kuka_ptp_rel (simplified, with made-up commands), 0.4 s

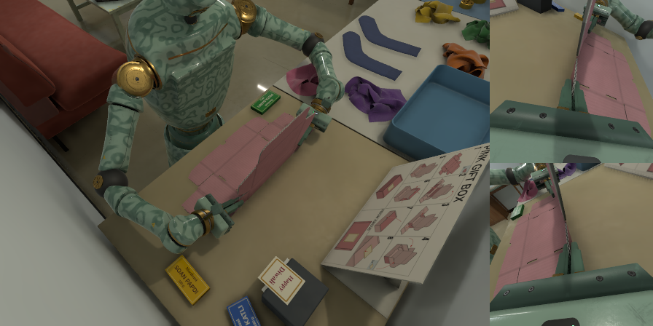R joints 54 52 -28 83 -89 96 -95, 570 -260 840, 7 90 -43, 98 -14 -13, 2. L joints 74 43 -64 98 -80 53 -61, 567 46 838, 9 -90 -42, -98 -15 12, 2. Torso joints 164. Base. Camera 861 -509 1597, -40 40 -82, 74 67 -3

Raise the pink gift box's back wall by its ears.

R: PTP_REL {A1 10.54, A2 -6.33, A3 -8.09, A4 -10.73, A5 -3.95, A6 6.56, A7 -31.51}
R: GRIP(0.4)
L: PTP_REL {A1 3.09, A2 -3.44, A3 1.14, A4 -12.58, A5 2.40, A6 13.66, A7 -39.63}
L: GRIP(0.0)
